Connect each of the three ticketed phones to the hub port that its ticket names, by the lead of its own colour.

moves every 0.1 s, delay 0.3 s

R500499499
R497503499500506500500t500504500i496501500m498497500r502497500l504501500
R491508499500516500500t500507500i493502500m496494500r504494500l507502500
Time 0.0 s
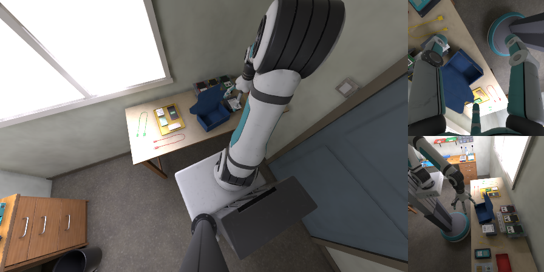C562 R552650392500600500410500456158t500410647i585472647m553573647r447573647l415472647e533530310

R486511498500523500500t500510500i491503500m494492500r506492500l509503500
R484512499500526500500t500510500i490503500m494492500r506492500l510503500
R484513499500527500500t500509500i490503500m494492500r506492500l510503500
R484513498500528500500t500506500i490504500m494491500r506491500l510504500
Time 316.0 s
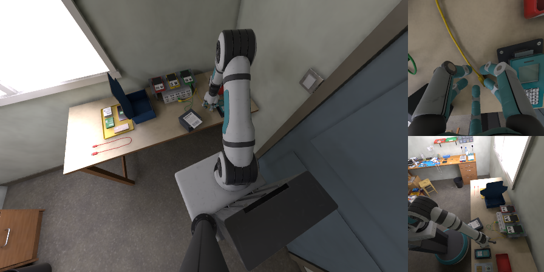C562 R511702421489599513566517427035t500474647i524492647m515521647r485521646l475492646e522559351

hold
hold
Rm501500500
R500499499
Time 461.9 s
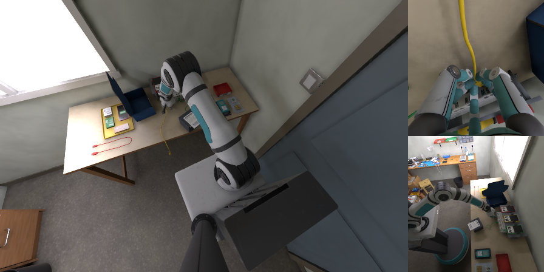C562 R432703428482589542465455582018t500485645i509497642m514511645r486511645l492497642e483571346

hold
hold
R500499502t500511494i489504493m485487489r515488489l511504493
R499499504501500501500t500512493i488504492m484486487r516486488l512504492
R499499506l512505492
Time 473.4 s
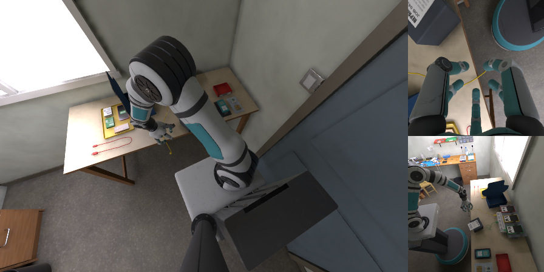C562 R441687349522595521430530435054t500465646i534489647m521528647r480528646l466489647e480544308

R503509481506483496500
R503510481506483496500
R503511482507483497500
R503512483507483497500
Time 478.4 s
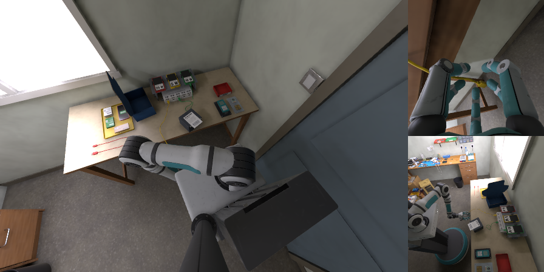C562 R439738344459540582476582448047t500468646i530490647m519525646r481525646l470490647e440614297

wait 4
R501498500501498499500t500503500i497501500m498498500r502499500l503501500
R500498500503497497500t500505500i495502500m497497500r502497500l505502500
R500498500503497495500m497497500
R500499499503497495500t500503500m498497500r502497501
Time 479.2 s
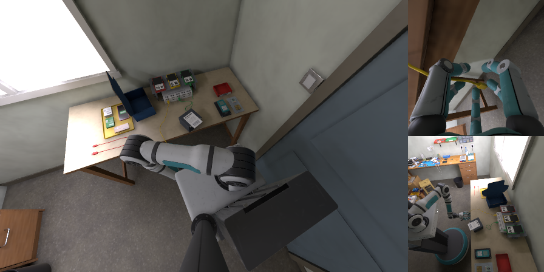C562 R439739345459540582477582448047t500468646i530490647m519525646r481525646l470490647e441615298

R500499499502498497500t500502499i496501499m498497499r502498499l503501499
Rt500508497i488504495m493491496r507491496l511504495
Rt500501500i499500500m499499500r501499500l500500501
Rt500503499i495501498m497496498r503496498l505502498
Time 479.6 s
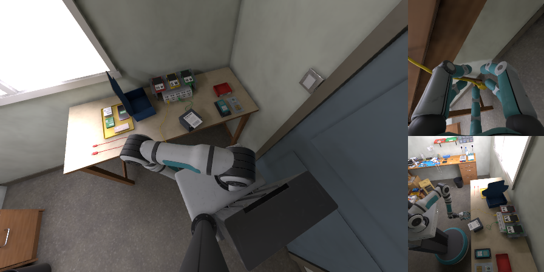C562 R438738345458540582485585450039t500473646i525492647m516522646r483523647l475492647e441615298

Rt500497502i503499502m502503502r498504502l496499502
Rt500502501i499500501m499499501l501500501
R501499500501499499500t500505501i496501502m497496502l504501502
R501500499501499498500t500509501i497501501m494493501l508502501
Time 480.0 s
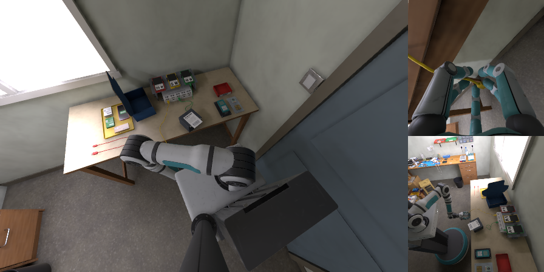C562 R438738345458540582485586451030t500477645i520494645m513518645r486518645l480494645e441615298

R501501498501499498500t500505500i496501500m497496500l505501500
R500501498t500505500i495502500m496496499l505502499
R500501499t500502498i496502498m497496497r503496498l504501497
R500502499t500504497i492503495m495493495r506492496l508503495
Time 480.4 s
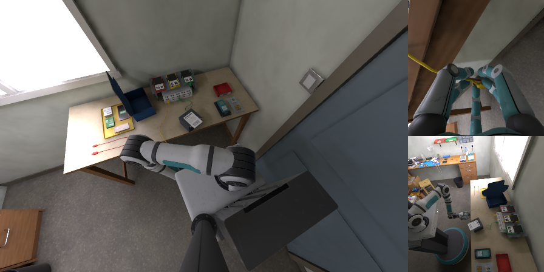C562 R438739345458540582487586451028t500481647i518494647m512516647r484522646l482494647e441615298

Rt500506497i491503495m494492495r507491496l509503495
R501501499
Rt500503499i495502498l505502498
R501500499
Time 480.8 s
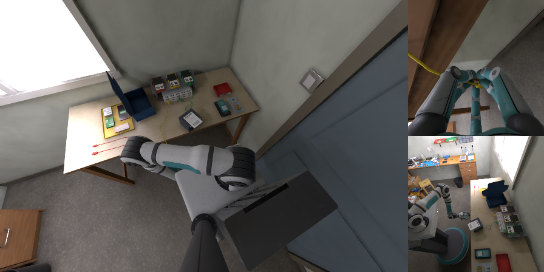C562 R438740344458540581488587452018t500487645i512496644m509510645r485518645l489496644e440616297

hold
hold
hold
hold
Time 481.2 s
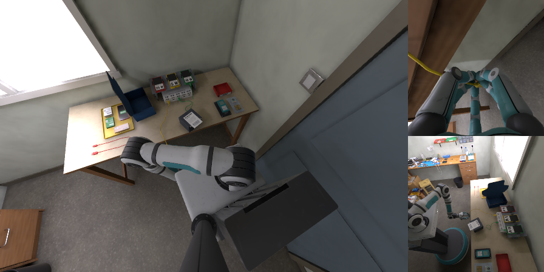C562 R438740344458540581488587452015t500488645i510496644m509509645r485516645l490498644e440616296

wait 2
R502493496498501497500
R503487493497502495500
R502483490496503494500
R503481490495503493500
R502478491494505492500
R502476492493507492500
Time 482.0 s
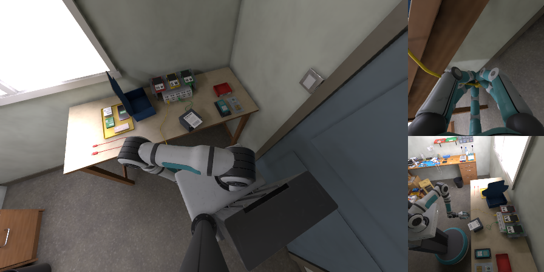C562 R439737342461544581491586449015t500488645i510496644m509509645r485516645l491498644e440608293

R501472493491509492500
R501468495488511492500
R500466496486513492500
R500466498486514493500
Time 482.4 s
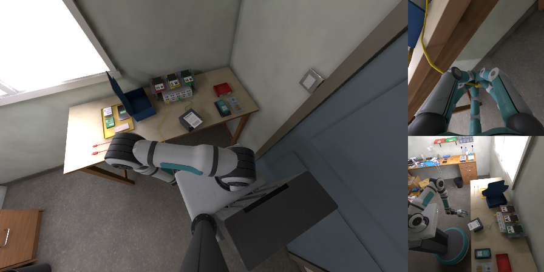C562 R439729338471554579496582443015t500488645i510496644m509509645r485516645l491498644e442595290

R498468500486514495500
R498469502486515496500
R496471504486516497500
R495474506486516498500
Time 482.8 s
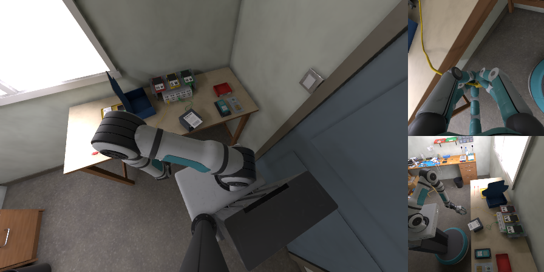C562 R440714336494572569492568428015t500488645i510496644m509509645r485516645l491498644e455565292

R494477508487516500500
R493479508488516501500
R493481509489517501500
R493482510490517502500
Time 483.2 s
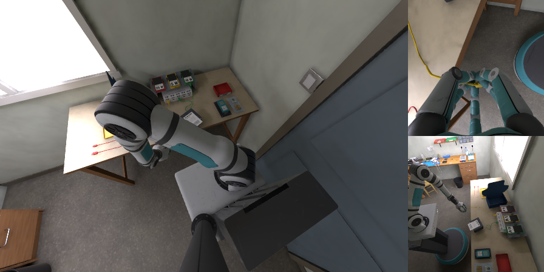C562 R438703337510585552476553418015t500488645i510496644m509509645r485516645l491498644e466553298

R493483511491516503500
R493485511492516504500
R492486511492517505500
R492486512493517505500
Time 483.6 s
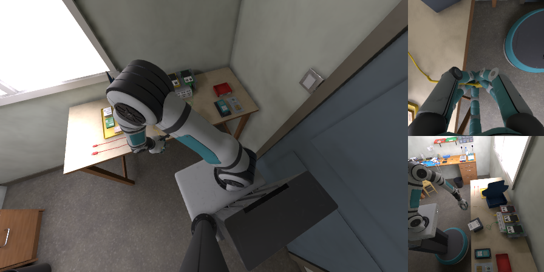C562 R434695341518592534454539420015t500488645i510496644m509509645r485516645l491498644e472549303

R492487512494517505500
R492488512494517506500
R493488513495516507500
R494488513496516507500
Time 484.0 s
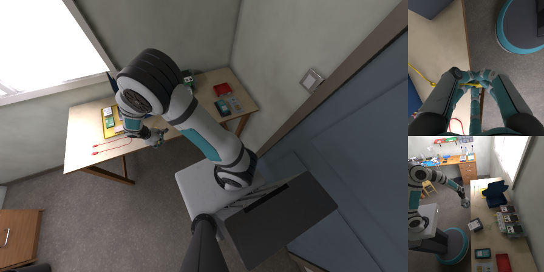C562 R430690346518596519433526430015t500488645i510496644m509509645r485516645l491498644e475547308

R494488513496517506500
R494488514496517506500
R494489515497517506500
R496490516498517506500
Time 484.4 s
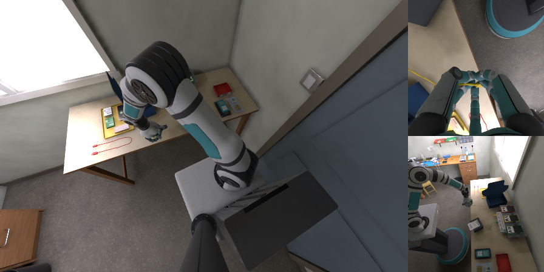C562 R427686350513599509418516445015t500488645i510496644m509509645r485516645l491498644e478547311

R497491517498518506500
R498491517498518506500
R498492518499517506500
R499492519500517505500
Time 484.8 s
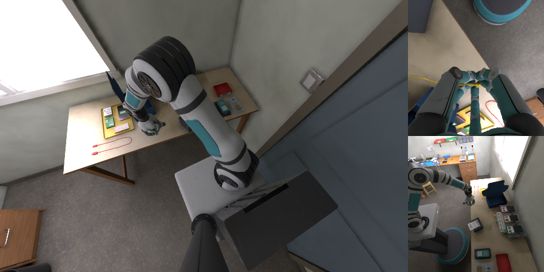C562 R424681357505600502405505471015t500488645i510496644m509509645r485516645l491498644e481546316

R500493520500518505500
R501494521500518504500
R502494521501518504500
R502495522501518503500
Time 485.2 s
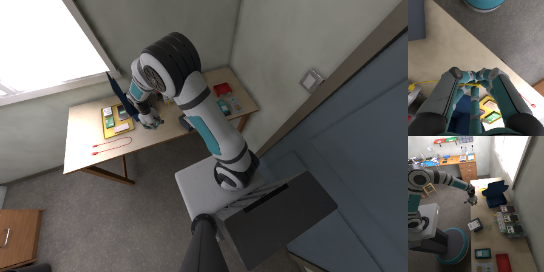C562 R422678364498600500400498493015t500488645i510496644m509509645r485516645l491498644e483546318

R502495522501518503500
R503495522501519503500
R503495522501518503500
R504496523501518503500
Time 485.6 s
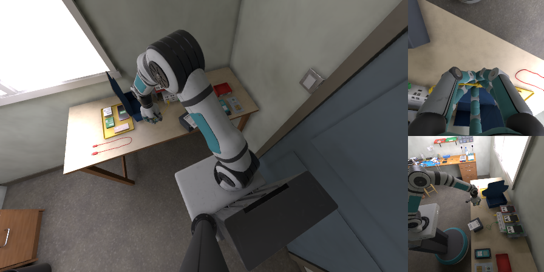C562 R422676375492600502403492524015t500488645i510496644m509509645r485516645l491498644e485547322

R505496524502518503500
R507496524502518503500
R508496525502518503500
R511497527502518502500
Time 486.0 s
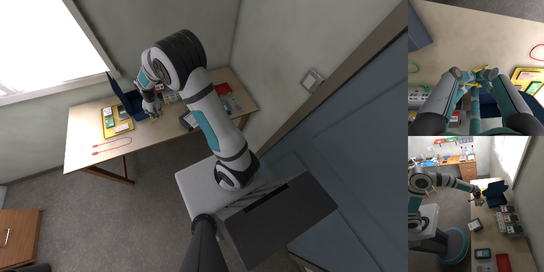C562 R423675384489599505412488546015t500488645i510496644m509509645r485516645l491498644e486548324

R514498529503518502500
R515498527503517502500
R511499517502511501500
hold
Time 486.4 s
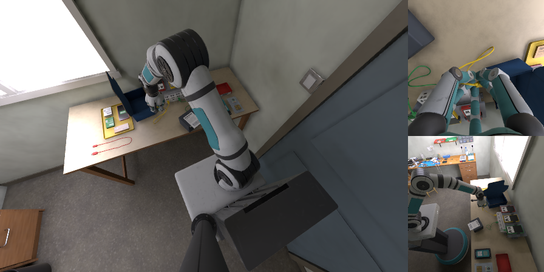C562 R427673397488598512431483570015t500488645i510496644m509509645r485516645l491498644e488550329

hold
hold
hold
hold
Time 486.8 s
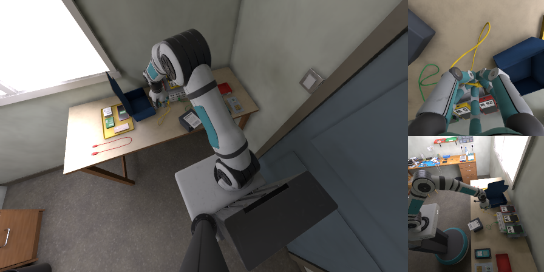C562 R430674403488598516441480578015t500488645i510496644m509509645r485516645l491498644e489550330

hold
R502498499
hold
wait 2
R512500515501508501500
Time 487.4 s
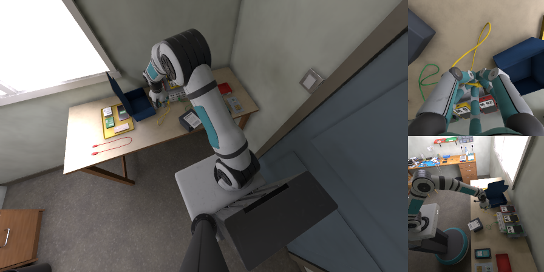C562 R430673403488598516441480578015t500488645i510496644m509509645r485516645l491498644e489550330

R523501530502516502500
R529501537502518502500
R529501536502518501500
R529502538503518501500
R528503539503518501500
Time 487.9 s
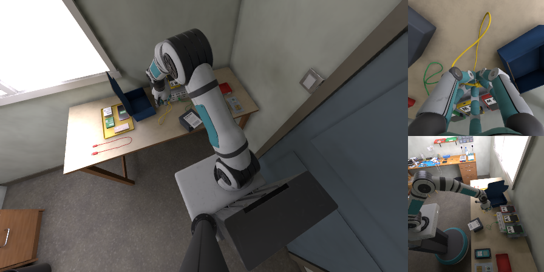C562 R436674411489598519453478586015t500488645i510496644m509509645r485516645l491498644e492552334

R524504535502514500500
R519504529501508500500
R511502516501504500500
R504500505
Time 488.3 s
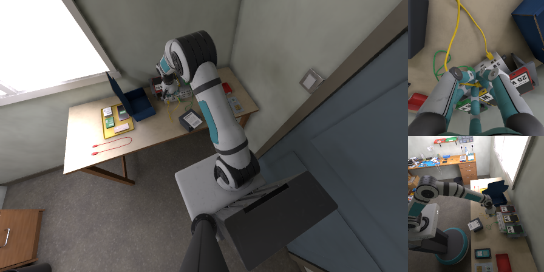C562 R448675428494597524477475594015t500488645i510496644m509509645r485516645l491498644e494557341

hold
hold
hold
hold
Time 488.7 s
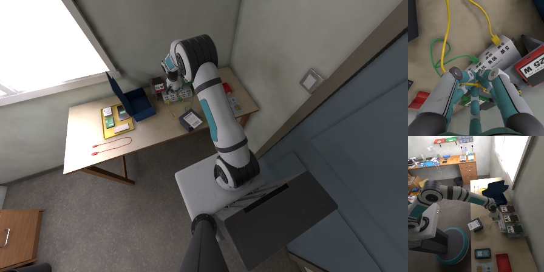C562 R451676434495597525482474595015t500488645i510496644m509509645r485516645l491498644e495559343

hold
hold
hold
hold
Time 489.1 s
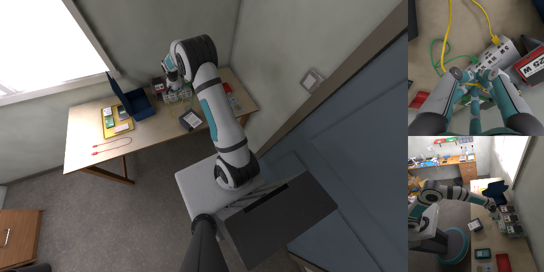C562 R451676434495597526482474595015t500488645i510496644m509509645r485516645l491498644e495559343

hold
R499503505502499502500
R497506511504499503500
R497510513505500503500
R497512513506500503500
R498512512505499504500
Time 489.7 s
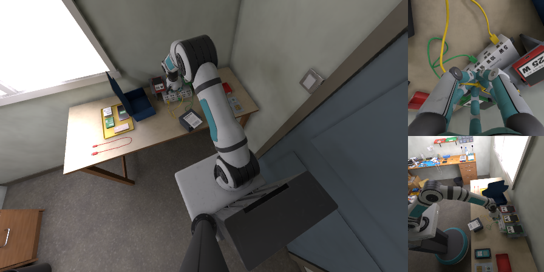C562 R450678436493596528482471594015t500488645i510496644m509509645r485516645l491498644e495560344

R499510511504499503500
R499507509503499502500
R499505505
R500503502
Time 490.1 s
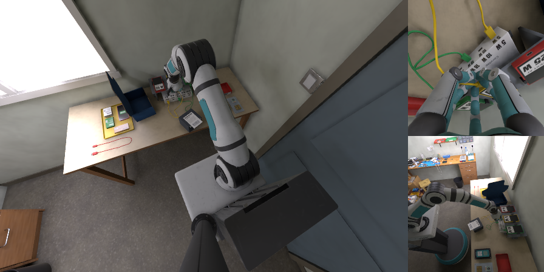C562 R449683442489593535483464592015t500488645i510496644m509509645r485516645l491498644e494564347

R501502501500498500500
R502502500500497499500
R502503499501496499500
R502503499501496499500
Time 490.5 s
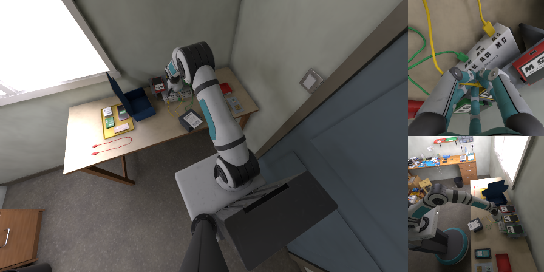C562 R448685444488593535481463591015t500488645i510496644m509509645r485516645l491498644e494566349

R502502499500496500500
hold
R502499499500499500500
hold
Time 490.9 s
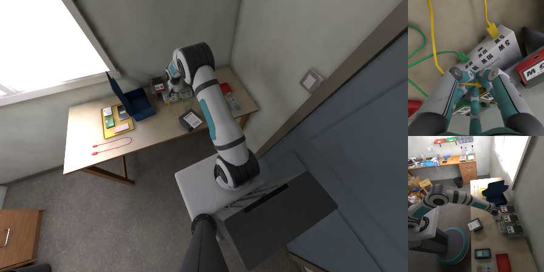C562 R448687444487593535476462589015t500488645i510496644m509509645r485516645l491498644e494567349

R501499500
hold
hold
hold
R502495497500502500500
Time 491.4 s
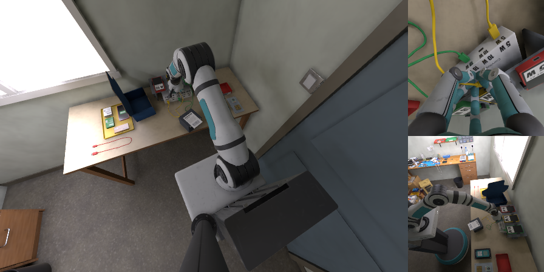C562 R448687444486593535475462589015t500488645i510496644m509509645r485516645l491498644e494567349

R502491496500504500500
R500487498500504501500
R499485502500504502500
R498488507500503502500
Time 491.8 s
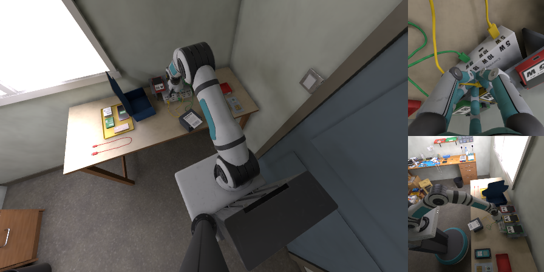C562 R449685443488593535477463590015t500488645i510496644m509509645r485516645l491498644e494565348

R498494509500502501500
R498500508
R498502506500501500500
R500503503500500500500
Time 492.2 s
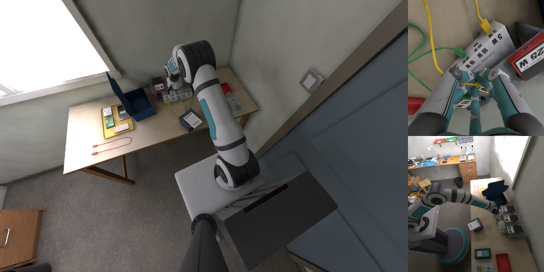C562 R448681445487592536482462591015t500488645i510496644m509509645r485516645l491498644e494564348

R501503501500498500500
R502503500500497499500
R502503500500496498500
R502503500500496499500
